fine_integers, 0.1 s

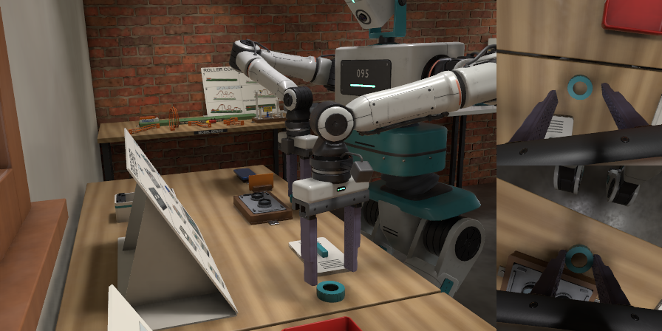R 331 -33 42, 1 0 -100, -7 100 0, 47. L 526 386 49, 0 0 -100, 100 9 0, 78. Base. Camera 964 995 416, -42 -88 -23, -90 44 -4
33148,-3285,4240,-1032,31313,45,4660,52619,38617,4855,-21228,-23148,13,7817,0,0,0

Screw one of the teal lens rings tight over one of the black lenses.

35286,-5069,6640,-3086,31263,12,4165,52618,38617,4755,-19987,-24228,13,7817,-5,-1,0
